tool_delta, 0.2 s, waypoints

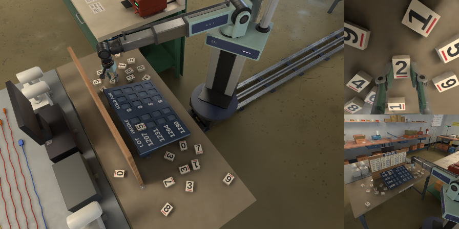R -372 1077 933, 0 100 0, -98 0 19, 33. Base. Camera 1100, 0 85 53, 100 0 0

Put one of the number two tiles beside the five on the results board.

R505495476500500500468 B500500500
